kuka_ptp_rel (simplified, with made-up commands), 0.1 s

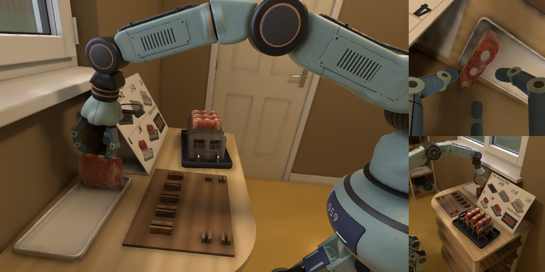R joints 4 56 46 -4 56 -90, 721 -68 141, 22 -9 -97, 3 100 -8, 59, tips 0 -38 146, 33 19 146, -33 19 146. Torso joints 277. Base. Camera 445 455 435, -1 -92 -40, -99 -4 10

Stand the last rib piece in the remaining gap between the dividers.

PTP_REL {A1 0.03, A2 0.25, A3 -0.29, A4 0.21, A5 -0.01, A6 0.00}
GRIP(59.0)
